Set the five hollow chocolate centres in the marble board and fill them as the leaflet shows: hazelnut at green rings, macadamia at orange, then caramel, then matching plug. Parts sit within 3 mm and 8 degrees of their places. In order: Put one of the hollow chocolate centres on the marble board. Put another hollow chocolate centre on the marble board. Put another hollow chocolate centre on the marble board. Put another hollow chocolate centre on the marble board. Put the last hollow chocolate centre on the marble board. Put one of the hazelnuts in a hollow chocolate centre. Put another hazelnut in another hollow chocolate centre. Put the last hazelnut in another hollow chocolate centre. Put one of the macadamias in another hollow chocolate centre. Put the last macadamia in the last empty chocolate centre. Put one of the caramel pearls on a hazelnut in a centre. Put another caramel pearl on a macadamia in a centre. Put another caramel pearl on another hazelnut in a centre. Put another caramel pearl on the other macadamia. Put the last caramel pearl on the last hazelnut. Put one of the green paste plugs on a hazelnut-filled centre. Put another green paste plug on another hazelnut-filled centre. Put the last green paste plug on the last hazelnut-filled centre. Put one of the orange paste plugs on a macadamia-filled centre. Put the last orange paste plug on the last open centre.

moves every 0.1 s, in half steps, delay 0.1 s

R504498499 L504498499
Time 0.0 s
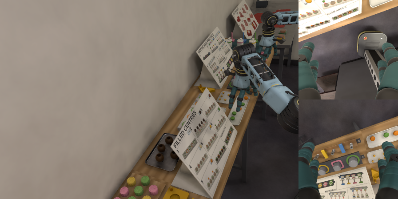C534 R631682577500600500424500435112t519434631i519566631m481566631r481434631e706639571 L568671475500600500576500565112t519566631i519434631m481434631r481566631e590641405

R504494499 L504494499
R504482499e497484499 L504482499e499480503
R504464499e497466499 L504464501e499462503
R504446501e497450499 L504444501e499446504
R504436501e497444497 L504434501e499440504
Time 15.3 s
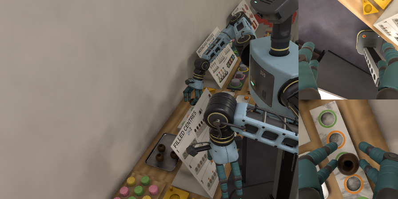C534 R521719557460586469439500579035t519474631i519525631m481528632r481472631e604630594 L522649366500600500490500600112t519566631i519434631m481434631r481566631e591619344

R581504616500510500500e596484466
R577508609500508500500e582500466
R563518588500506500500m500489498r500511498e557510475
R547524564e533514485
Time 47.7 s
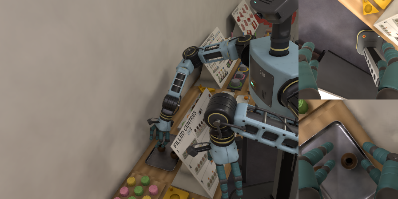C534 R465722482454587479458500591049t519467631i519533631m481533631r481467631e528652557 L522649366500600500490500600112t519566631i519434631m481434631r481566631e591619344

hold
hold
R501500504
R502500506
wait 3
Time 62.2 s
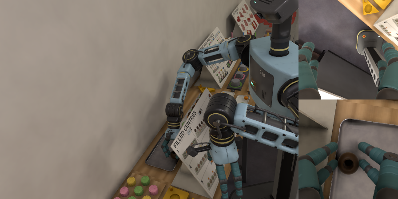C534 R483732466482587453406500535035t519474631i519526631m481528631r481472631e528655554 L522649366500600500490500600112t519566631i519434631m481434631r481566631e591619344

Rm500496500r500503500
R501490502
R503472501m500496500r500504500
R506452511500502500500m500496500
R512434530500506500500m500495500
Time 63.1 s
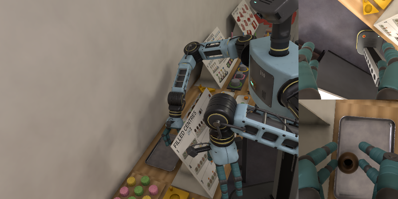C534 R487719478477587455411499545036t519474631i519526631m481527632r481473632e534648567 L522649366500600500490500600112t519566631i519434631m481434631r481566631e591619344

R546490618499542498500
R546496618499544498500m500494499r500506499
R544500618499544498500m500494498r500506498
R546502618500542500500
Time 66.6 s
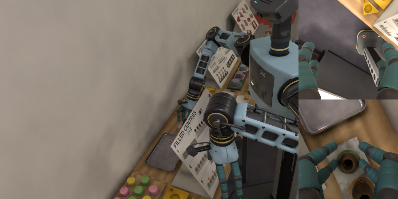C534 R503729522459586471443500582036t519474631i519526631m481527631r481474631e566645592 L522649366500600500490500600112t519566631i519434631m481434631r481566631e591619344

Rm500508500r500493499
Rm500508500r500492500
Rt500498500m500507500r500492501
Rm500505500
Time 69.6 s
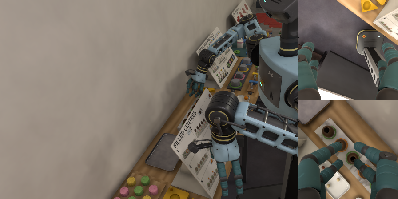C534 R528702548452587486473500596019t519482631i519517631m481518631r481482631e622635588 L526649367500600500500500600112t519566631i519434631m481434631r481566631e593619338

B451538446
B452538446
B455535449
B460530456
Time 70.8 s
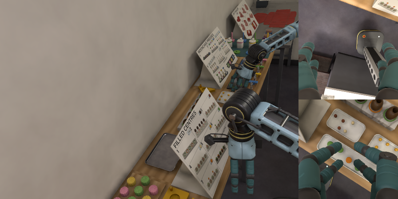C534 R578702542450587497495500600019t519482631i519517631m481518631r481482631e679636560 L535649367500600500523500597112t519566631i519434631m481434631r481566631e593619324

hold
hold
hold
hold
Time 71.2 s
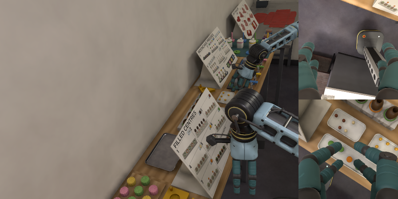C534 R579702542450587497495500600019t519482631i519517631m481518631r481482631e678636560 L535649367500600500523500597112t519566631i519434631m481434631r481566631e593619324

hold
hold
R485510494500498500500
R463526491500496500500
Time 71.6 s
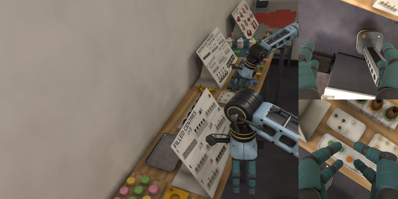C534 R578702542450587497495500600019t519482631i519517631m481518631r481482631e678636561 L536649367500600500523500597112t519566631i519434631m481434631r481566631e593619324

R435544488500490500500
R415558484500486500500
R400568479501482502500
R393574477501478502500
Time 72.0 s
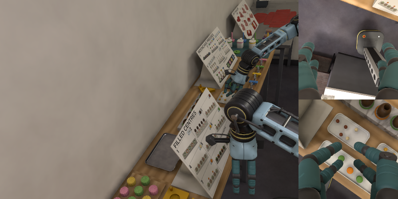C534 R566711540451587494488501599019t519482631i519518631m481518631r481482631e662639566 L535649367500600500523500597112t519566631i519434631m481434631r481566631e593619324

R392574475501478502500
R397570476501480502500
R411560479501486504500
R429548484
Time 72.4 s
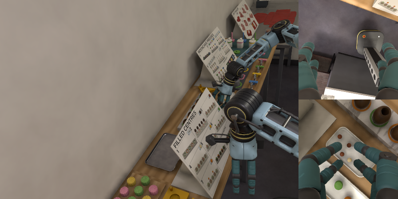C534 R548723536452587488477501597019t519482631i519518631m481518631r481482631e641644566 L535649367500600500523500597112t519566631i519434631m481434631r481566631e593619324

R457528491501496502500
R480512496501498502500
hold
hold
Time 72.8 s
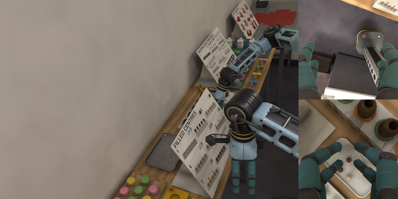C534 R542726535452587487475500597019t519482631i519518631m481518631r481482631e635647565 L535649367500600500523500597112t519566631i519434631m481434631r481566631e593619323

R502500499
hold
R500508500
R500520500e486502496
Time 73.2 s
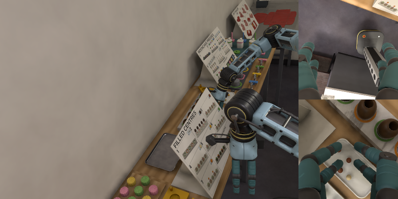C534 R542727535451586487475500597019t519482631i519518631m481518631r481482631e635647564 L535649367500600500523500597112t519566631i519434631m481434631r481566631e593619324

R500532500
R500538500
R501536502
R503530501
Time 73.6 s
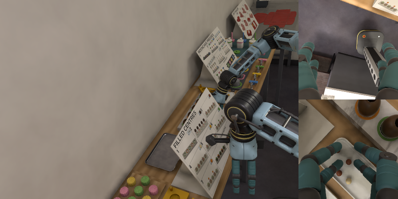C534 R542733535451587487475500597019t519482631i519518631m481518631r481482631e632648564 L535649367500600500523500597112t519566631i519434631m481434631r481566631e593619323

R502520499
hold
hold
hold
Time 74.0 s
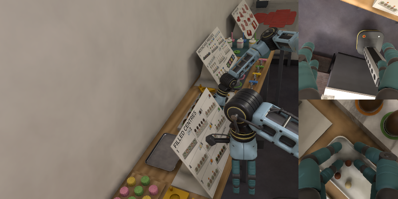C534 R542735535451586487475500597019t519482631i519518631m481518631r481482631e632649563 L535649367500600500523500597112t519566631i519434631m481434631r481566631e593619323

Rt500505500i500496500m500495500r500504500
hold
Rt500505500i500496500m500495500r500504500
Rt500501500i500499500m500498499r500501500
Rt500503499i500495499m500494498r500505499
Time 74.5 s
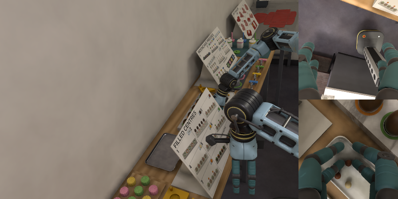C534 R542735535451586487475500597011t519487631i519514631m481514631r481486631e632649563 L535649367500600500523500597112t519566631i519434631m481434631r481566631e593619324

Rt500503499
hold
Ri500498499
hold
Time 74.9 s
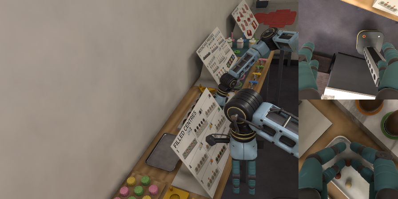C534 R542735535451586487475500597004t519490630i519510630m481512631r481487631e632649563 L535649367500600500523500597112t519566631i519434631m481434631r481566631e593619323

Rt500498501i500502501m500500501r500501500
hold
hold
Rm500499500r500502500
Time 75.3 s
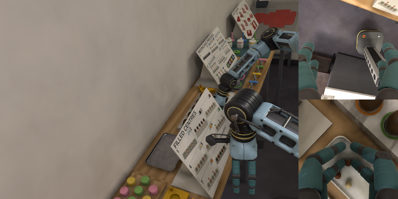C534 R542735535451586487475500597007t519488631i519511631m481513631r481486631e632649563 L535649367500600500523500597112t519566631i519434631m481434631r481566631e593619323

Rr500503500
R502484499
R500462500r500503500
R491434497500498500500
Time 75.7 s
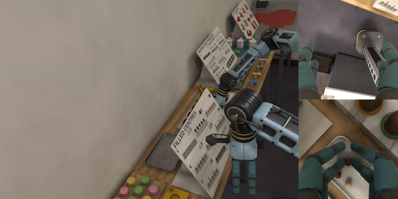C534 R542733535451586487475500597007t519488631i519511631m481513632r481487632e632648564 L535649367500600500523500597112t519566631i519434631m481434631r481566631e593619324

R477414493500494500500m500498499r500503499
R446418482500488500500
R415436472500482500500m500497499
R388460462500476500500
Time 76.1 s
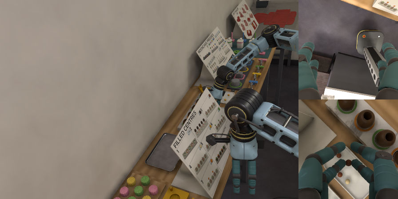C534 R535721533452587485470500595007t519488631i519511631m481513631r481488632e629646563 L536649367500600500523500597112t519566631i519434631m481434631r481566631e593619323

R376478457500472500500
R376490457500474500500m500496499r500503498
R378494459500476500500
R396496465501482502500
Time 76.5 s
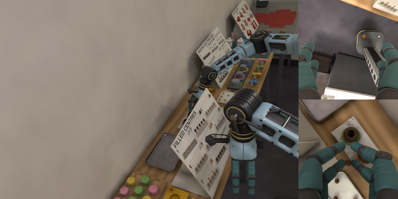C534 R514718526456587478456501590007t519488631i519511631m481513632r481488631e610648553 L535649367500600500523500597112t519566631i519434631m481434631r481566631e593619323

R416498471501488502500
R447500482r500504499
R473500490
R493500498m500496498
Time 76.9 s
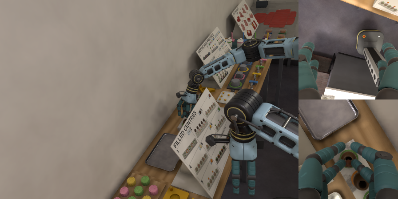C534 R502718522457587475451501587007t519488631i519511631m481513632r481488631e600651544 L535649367500600500523500597112t519566631i519434631m481434631r481566631e594619323

hold
Rm500495498
hold
hold
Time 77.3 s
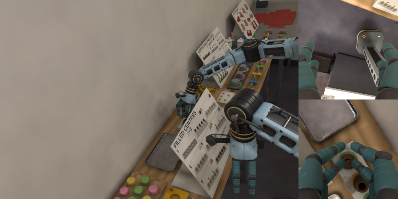C534 R502718522457587475451500587007t519488631i519511631m481513631r481487631e600651544 L535649367500600500523500597112t519566631i519434631m481434631r481566631e594619323

R505512503
R509522503501500502500
R509528503
R507526502
R505516503r500505498
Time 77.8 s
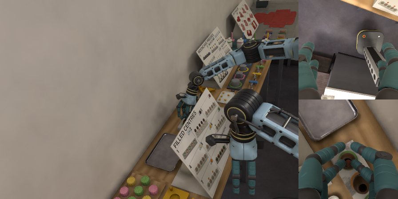C534 R503721522456587476451500587007t519488631i519511631m481513631r481487631e601653544 L535649367500600500523500597112t519566631i519434631m481434631r481566631e594619323

R503508501
hold
hold
Rm500495498
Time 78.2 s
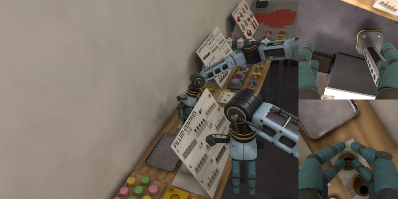C534 R503723522456587476451500587007t519488631i519511631m481513631r481488631e601653543 L535649367500600500523500597112t519566631i519434631m481434631r481566631e594619323

hold
Rt500494500i500507500m500501499r500498499
Rm500503499r500497499
Rm500503499r500496499
Rm500504500r500496500
Ri500501500
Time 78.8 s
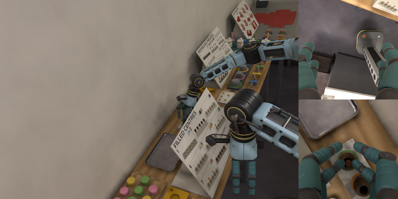C534 R503723522456587476451500587019t519482631i519518631m481515630r481485630e601653543 L535649367500600500523500597112t519566631i519434631m481434631r481566631e594619323

Rr500498501
hold
Rm500501501
hold
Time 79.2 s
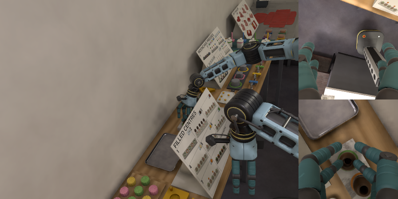C534 R503723522456587476451500587020t519482631i519518631m481518631r481482631e601653543 L535649367500600500523500597112t519566631i519434631m481434631r481566631e594619323

hold
R515486501500498500500e508486512
R532474502500496500500
R563470506500490500500
R592478509500484500500
R616486514499476498500
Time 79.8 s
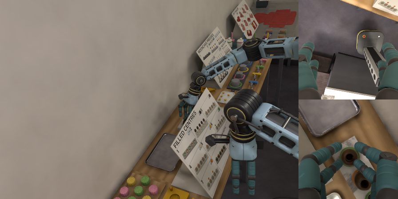C534 R509720523457587475448499586020t519482631i519518631m481518631r481482631e607649551 L535649367500600500523500597112t519566631i519434631m481434631r481566631e594619323

R629496514499472498500
R631510513497470499500
R620522510497472499500
R589538508497478499500
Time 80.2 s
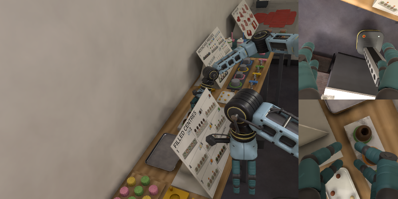C534 R529720525461586469436499577020t519482631i519518631m481518631r481482631e623648560 L535649367500600500523500597112t519566631i519434631m481434631r481566631e593619323

R556546504499484498500
R528538501
R513520500
hold
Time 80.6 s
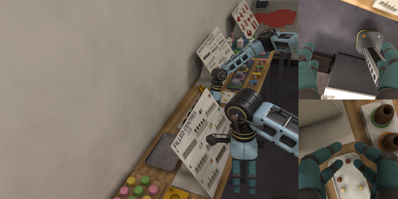C534 R538726525464587465430499571020t519482631i519518631m481518631r481482631e627650562 L535649367500600500523500597112t519566631i519434631m481434631r481566631e593619324

hold
hold
hold
R500514500
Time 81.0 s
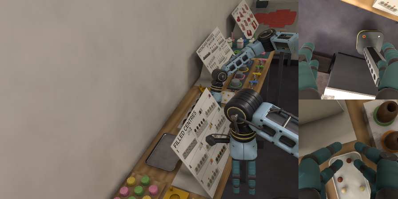C534 R538727525464587465430500571020t519482631i519518631m481518631r481482631e627650562 L535649367500600500523500597112t519566631i519434631m481434631r481566631e593619323

R500528500499500498500
R500536500
R503538501
R503532501
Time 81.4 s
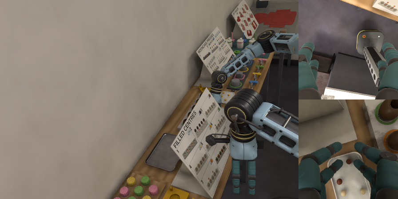C534 R538731525465587465430501571020t519482631i519518631m481518631r481482631e625652561 L535649367500600500523500597112t519566631i519434631m481434631r481566631e593619323

R504526501
hold
R502506499
hold
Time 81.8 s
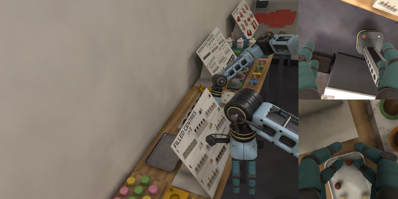C534 R538735525465587465430501571020t519482631i519518631m481518631r481482631e625653560 L535649367500600500523500597112t519566631i519434631m481434631r481566631e593619323

hold
hold
Rt500505500i500496500m500494500r500505500
hold
R503500501t500505500i500496500r500505500
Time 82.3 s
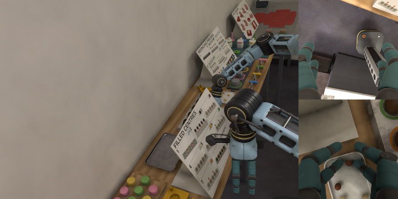C534 R538735525465587465430500571017t519484631i519517631m481516631r481484631e625653560 L535649367500600500523500597112t519566631i519434631m481434631r481566631e593619323

Rt500501500i500499500m500498500r500501500
Rt500503499i500496499m500494498r500505498
Rm500495498
Rt500503499i500496499m500494498r500506498
